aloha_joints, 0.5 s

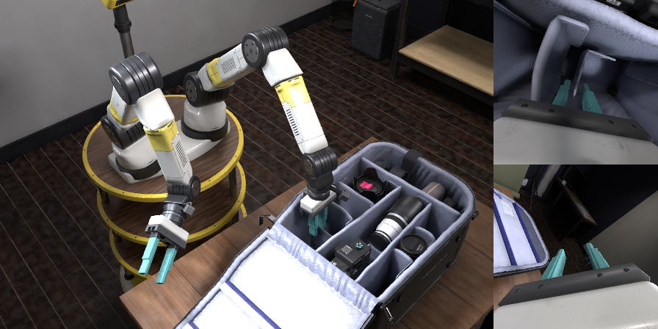R joints -2 32 -4 140 55 -75 111, 553 -367 240, 55 -79 -28, -29 -49 82, 50. L joints -5 42 -3 94 -11 43 17, 652 135 128, 4 0 -100, 11 -99 0, 28. Camera 1351 -655 1333, -59 45 -67, 63 77 -4
[-0.086, 0.731, -0.052, 1.645, -0.194, 0.743, 0.298, 0.25, -0.032, 0.566, -0.074, 2.449, 0.966, -1.317, 1.942, 0.45]

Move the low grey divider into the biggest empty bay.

[-0.090, 0.706, -0.050, 1.643, -0.191, 0.772, 0.297, 0.25, -0.032, 0.565, -0.074, 2.451, 0.965, -1.318, 1.943, 0.45]
